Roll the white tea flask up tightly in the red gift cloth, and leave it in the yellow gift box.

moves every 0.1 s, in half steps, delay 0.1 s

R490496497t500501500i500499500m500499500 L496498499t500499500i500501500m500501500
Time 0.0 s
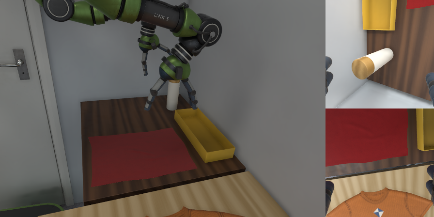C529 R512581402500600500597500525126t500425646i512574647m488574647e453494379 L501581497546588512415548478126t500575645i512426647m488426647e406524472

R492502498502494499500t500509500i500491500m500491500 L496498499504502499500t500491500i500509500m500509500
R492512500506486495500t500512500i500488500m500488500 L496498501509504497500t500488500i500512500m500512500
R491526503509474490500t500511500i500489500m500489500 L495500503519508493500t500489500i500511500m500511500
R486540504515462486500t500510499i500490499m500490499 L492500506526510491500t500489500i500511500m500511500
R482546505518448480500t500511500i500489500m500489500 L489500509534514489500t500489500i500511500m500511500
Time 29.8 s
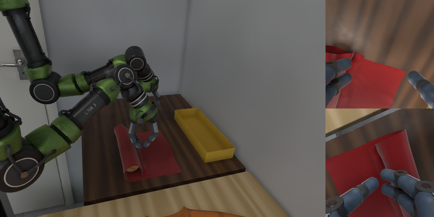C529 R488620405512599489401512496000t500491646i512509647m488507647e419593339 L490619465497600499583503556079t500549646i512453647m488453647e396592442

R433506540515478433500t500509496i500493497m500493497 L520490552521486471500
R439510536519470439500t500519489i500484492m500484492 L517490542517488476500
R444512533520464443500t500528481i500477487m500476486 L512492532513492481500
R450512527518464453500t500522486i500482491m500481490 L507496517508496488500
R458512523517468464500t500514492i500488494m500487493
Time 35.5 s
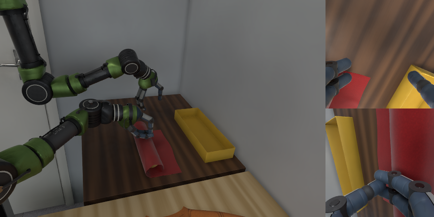C529 R496625426567570522433571478000t500500640i512501645m488501645e414593330 L495618475516598514575479563079t500549646i512452647m488453647e391593441

R463512485
R459516484i500507502m500506502
R472516488
R494516498501500496500t500493502i500506502
R521512505501502492500t500501500i500499500m500500499
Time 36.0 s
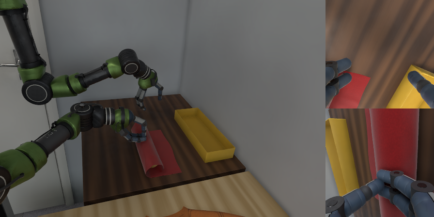C529 R490628424568570523434572478000t500495641i512504645m488503646e413593326 L494618475516598514575479563079t500549646i512452647m488453647e391593441

R546508514503502486500t500515493i500490495m500489494
R562502517506500483500t500526484i500482490m500481489
R571500521507500479500t500526483i500482489m500481488
R571500521507500479500t500523485
R573500521505500479500m500483490
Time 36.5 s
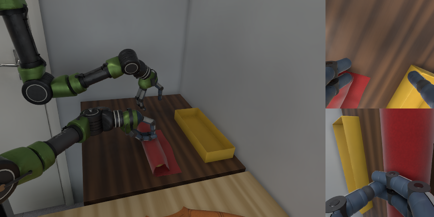C529 R503627428577559525443580482000t500501639i512497642m488497642e415593333 L494618475516598514575479563079t500549646i512452647m488453647e392593441

R571500521505500479500t500521487
R571500521508500477500
R561498519507500479500i500485491
R550498515505498485500t500521486
R533488509503498491500t500521486m500482489
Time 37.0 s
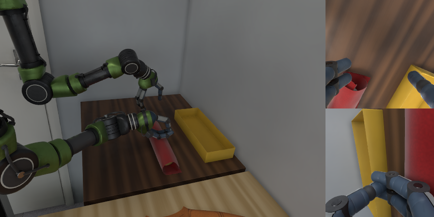C529 R517626433584546527456589486000t500502640i512497643m488498643e421593343 L494618475516598514575479563079t500549646i512452647m488453647e391593441

R516472503i500484490
R493468495499502504500m500482489
R468478489494502517500
R447498481489500530500
R438510478489500538500
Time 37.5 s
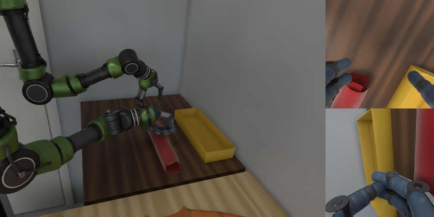C529 R515622432581553526449585484000t500503640i512498643m488498643e419593340 L495618475516598514575479563079t500549646i512452647m488453647e391593441

R441514481489500537500t500519487i500485491m500484490
R451512487489500530500t500513492i500490495m500489494
R467510491493498521500t500508495i500495497m500493496
R482504496t500502499i500499500m500498499
Rt500496501i500504501m500502501
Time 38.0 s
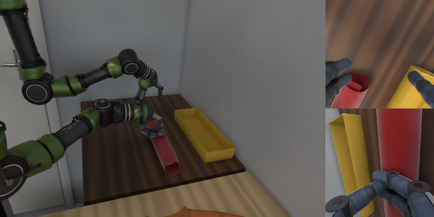C529 R505625429567570522433571478000t500502640i512500644m488500644e417593335 L495618475516598514575479563079t500549646i512452647m488453647e391593441

Rt500493503i500506503m500505503
Rm500504502
Rt500494503i500505502m500504502
R499504497t500494502
R497516497
R503522499501502498500t500493502i500505502m500504501
R516518503502502494500
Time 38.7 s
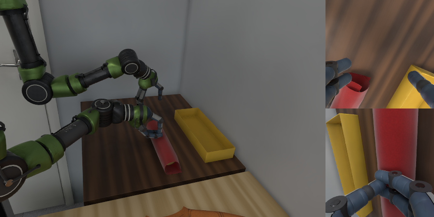C529 R505627428567571522433571478000t500500640i512502645m488502646e417593336 L495618475516598514575479563079t500549646i512452647m488453647e391593441

R537508511504500489500t500494503m500503501
R554502517505500485500t500506497i500496497m500495497
R564500518507500481500t500517490i500488492m500486492
R569500522507500479500t500523485i500483489m500481488
R569500522505500479500
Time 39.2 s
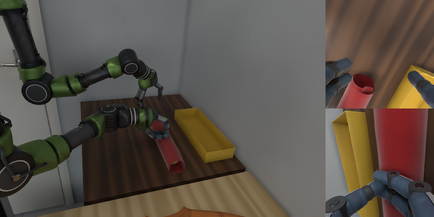C529 R515627432574562524440578481000t500501640i512498643m488498643e421593342 L494618475516598514575479563079t500549646i512452647m488453647e391593441

R571502523505500479500i500485491
R569500522507498479500
R567498519507498479500i500485491
R560496517507500481500
R548496515506500483500t500521487i500484491m500483490
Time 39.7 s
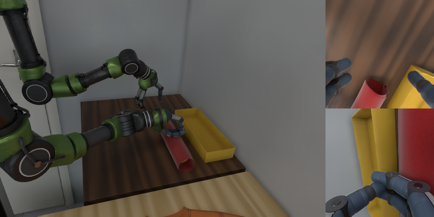C529 R531626437583549527453587485000t500502639i512497642m488497643e429591352 L495618475516598514575479563079t500549646i512452647m488453647e391593441

R531498509504500489500m500483489
R516500503t500521486i500484490
R504490501t500516489i500488492m500487491
R498472499t500497499i500506499m500505499
R498460495501506503500t500475505i500524503m500523503
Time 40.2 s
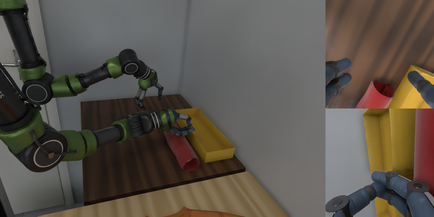C529 R536625439586544528458590487000t500503640i512498643m488498643e431590355 L495618475516598514575479563079t500549646i512452647m488453647e391593441

R494460492501514509500t500468506i500529504m500529504
R492474487502524520500m500526504
R490488482501532532500t500479502i500519501m500519501
R488498475500536542500t500490500i500510500
R487502472499534551500m500506500
